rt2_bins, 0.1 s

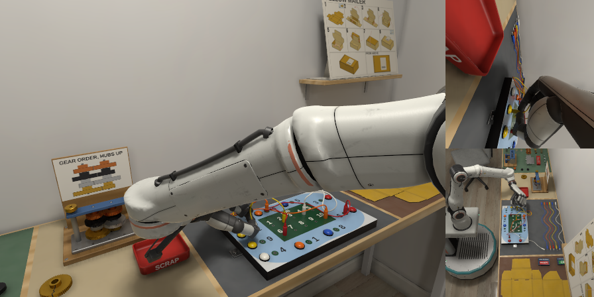R 541 -12 47, -28 -77 -57, 90 -42 12, 0, tips 23 56 154, 26 77 156, 10 63 91, -14 60 81, -31 59 73. Base. Camera 90 313 419, 84 -44 -31, -48 -88 -3

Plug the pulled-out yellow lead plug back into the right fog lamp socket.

0 128 128 128 128 128 128 249 128 126 129 128 130 129 128 128 130 128 128 130 128 127 130 128 128 128
